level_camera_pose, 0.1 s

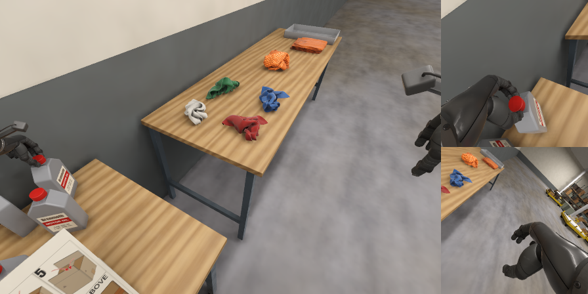R 366 263 255, 9 99 11, 64 -14 75, 58, tips 15 10 125, 24 83 125, 6 83 125, -10 40 66, -22 39 60. L -630 516 477, 13 99 7, 50 0 -87, 28, tips 15 -25 124, 24 -68 125, 6 -68 125, -10 -42 56, -22 -42 51. Base. Head 0 43. Camera 1483, 0 69 72, 100 0 0
R592566314509599511564486575058t500500500i500500500m500500500r500500500l500500500 L343629369513599507550500413028t500500500i500500500m500500500r500500500l500500500 B500500500 E500500

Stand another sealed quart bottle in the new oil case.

R591566314509599511564486575059m500501500 L342624370512599508550500413013t506458480i497523492m500521491r499499499 E499500
